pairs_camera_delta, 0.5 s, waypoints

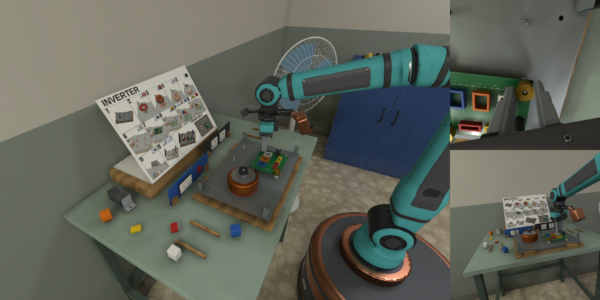R 154 -16 878, 1 82 58, 15 -57 81, 24. Base. Camera 1385, -1 -82 -58

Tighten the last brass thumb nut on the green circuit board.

position x=+1 y=-1 z=+0 rotation rx=-0.6 ry=-36.3 rz=-25.9 grip=+15 | base forward=+0 left=+0 turn_left=+0.0
